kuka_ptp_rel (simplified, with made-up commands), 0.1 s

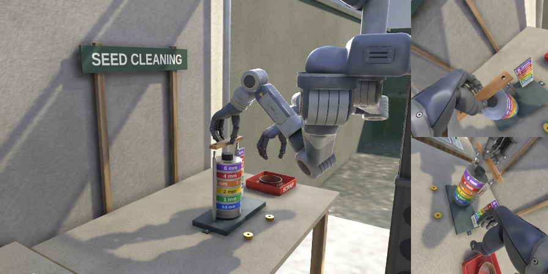R joints 86 72 -96 122 77 -58 -9, 382 -214 202, 0 1 -100, 71 70 0, 44, tips 15 17 124, 21 76 126, 4 76 125, -13 77 122, -27 79 109. L joints -67 52 42 106 -45 -100 -6, 463 -5 295, 0 0 -100, -100 10 0, 22, tips 15 -27 124, 21 -65 125, 4 -64 125, -12 -62 122, -28 -61 109. Torso joints 610. Base. Camera -139 1008 561, 55 -81 -21, -83 -56 0

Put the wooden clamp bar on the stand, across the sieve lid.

R: GRIP(44.0)
L: PTP_REL {A1 0.11, A2 -0.22, A3 0.18, A4 -0.15, A5 0.41, A6 0.26, A7 -0.14}
L: GRIP(7.1)
